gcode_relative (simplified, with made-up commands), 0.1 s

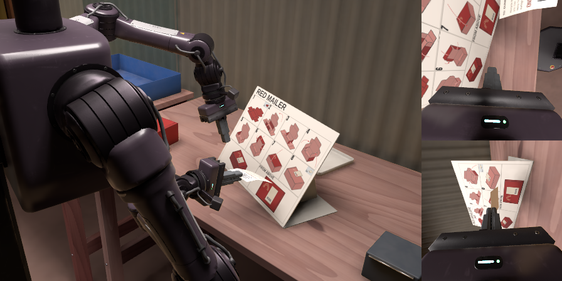R 479 -8 161, 98 7 -21, -21 -2 -98, 0. L 576 169 173, 15 -25 -96, -99 -4 -14, 0. Base. Camera -106 -710 724, 52 73 -45, 82 -58 1

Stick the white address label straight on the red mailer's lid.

T1 G91 G1 X-1.7 Y13.8 Z-0.4 A-0.1 B0.0 C-0.2 S0.4
T2 G91 G1 X-0.1 Y0.6 Z0.0
